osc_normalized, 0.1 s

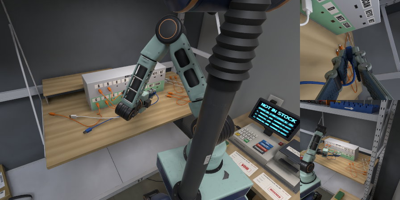R 455 57 103, 69 -69 -21, 10 -19 98, 12. Camera -280 349 583, 78 -29 -56, -33 -94 4

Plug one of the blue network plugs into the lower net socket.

[0.082, -0.074, -0.073, -0.043, -0.033, 0.136, 1.00]
